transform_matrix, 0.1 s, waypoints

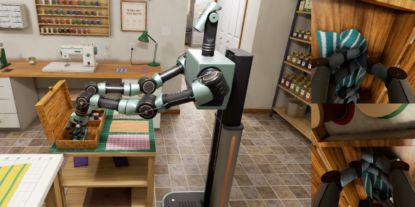R 747 -51 896, 37 12 -92, -93 13 -35, 0, tips 0 2 143, 12 5 145, -12 13 146. L 747 51 895, 37 -11 -92, 93 12 36, 0, tips 0 2 144, 12 -13 145, -12 -10 146. Base. Camera 398 1207 1582, -7 -92 -40, -100 6 3
right matrix: -0.081 -0.926 0.370 0.747 -0.984 0.134 0.120 -0.051 -0.161 -0.354 -0.921 0.896; gripper: 0.000; thumb: 0.000 0.002 0.143; index: 0.012 0.005 0.145; middle: -0.012 0.013 0.146
left matrix: -0.069 0.926 0.371 0.747 0.987 0.118 -0.112 0.051 -0.147 0.358 -0.922 0.895; gripper: 0.000; thumb: 0.000 0.002 0.144; index: 0.012 -0.013 0.145; middle: -0.012 -0.010 0.146
base: 0.000 0.000 0.000

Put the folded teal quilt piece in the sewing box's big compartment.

right matrix: -0.081 -0.926 0.369 0.747 -0.984 0.134 0.120 -0.051 -0.161 -0.353 -0.922 0.896; thumb: 0.000 0.008 0.140; index: 0.012 -0.001 0.143; middle: -0.012 0.006 0.143
left matrix: -0.069 0.927 0.369 0.748 0.986 0.120 -0.115 0.050 -0.151 0.356 -0.922 0.895; thumb: 0.000 -0.008 0.139; index: 0.012 -0.011 0.144; middle: -0.012 0.001 0.142
